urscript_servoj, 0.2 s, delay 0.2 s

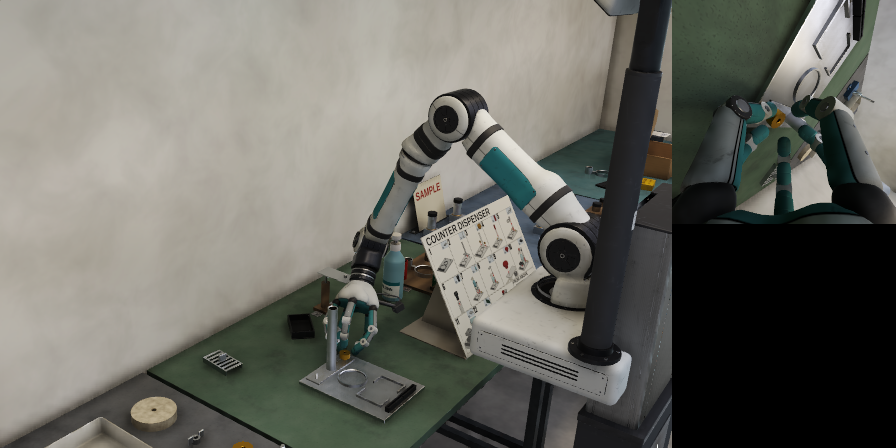R joints 2 47 108 51 58 -117, 492 153 47, -24 67 -71, 35 74 58, 39, tips 0 -28 147, 27 -9 147, 16 22 147, -16 23 147, -27 -9 147. Torso joints 716. Base. Camera -383 1390 943, 55 -75 -37, -80 -60 3
servoj([0.0296, 0.8242, 1.8828, 0.8924, 1.0095, -2.0423])
rq_move(192)
set_thumb([0.000, -0.028, 0.147])
set_index([0.027, -0.009, 0.147])
set_middle([0.016, 0.022, 0.147])
set_ring([-0.016, 0.023, 0.147])
set_little([-0.027, -0.009, 0.147])
set_torso([0.716])
set_base([0.000, 0.000, 0.0000])

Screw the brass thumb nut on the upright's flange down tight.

servoj([0.0124, 0.8188, 1.8960, 0.9112, 0.9956, -2.6201])
rq_move(191)
set_middle([0.016, 0.023, 0.147])
set_ring([-0.016, 0.022, 0.147])
set_little([-0.026, -0.009, 0.147])
set_base([0.000, 0.000, 0.0004])
